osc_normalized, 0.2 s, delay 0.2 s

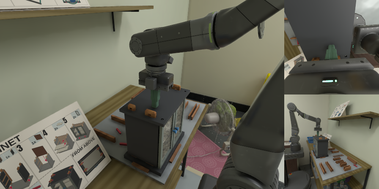R 378 -108 289, 0 1 -100, -100 0 0, 0. Base. Camera 139 363 614, 47 -75 -48, -85 -52 -2

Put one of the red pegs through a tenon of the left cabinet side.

[0.001, -0.001, 0.072, 0.000, 0.000, 0.000, 1.00, 0.000, 0.000, 0.000]
